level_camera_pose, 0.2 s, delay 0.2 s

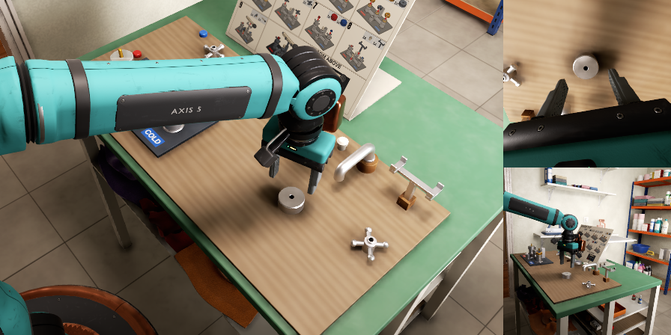R 79 702 546, -1 100 1, -88 -1 48, 65. Camera 790, 1 78 63, 100 -1 0
R520675386499600501412499548065

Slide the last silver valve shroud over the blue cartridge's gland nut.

R521681386500600500412500548065
